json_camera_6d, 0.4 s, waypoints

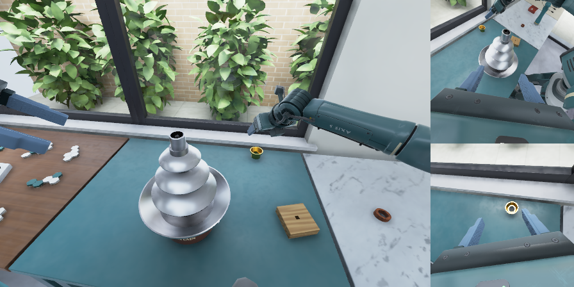R 168 -47 634, -13 22 97, 98 -14 17, 82. L -267 -22 285, 73 36 58, 33 55 -76, 76. Base. Head 8 36. Camera 525, 0 -81 -59
{"right": {"position": [0.168, -0.047, 0.634], "rotation": [-0.175, -0.964, 0.199, 0.976, -0.142, 0.167], "gripper": 0.082}, "left": {"position": [-0.267, -0.022, 0.285], "rotation": [0.598, -0.749, -0.284, 0.331, 0.554, -0.764], "gripper": 0.076}, "base": [0.000, 0.000, 0.000], "head": [0.145, 0.630]}

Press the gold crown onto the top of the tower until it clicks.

{"right": {"position": [0.188, 0.024, 0.735], "rotation": [-0.062, -0.980, 0.188, 0.997, -0.052, 0.059], "gripper": 0.082}, "left": {"position": [-0.267, -0.022, 0.285], "rotation": [0.598, -0.749, -0.284, 0.331, 0.554, -0.764], "gripper": 0.076}, "base": [0.000, 0.000, 0.000], "head": [0.144, 0.628]}
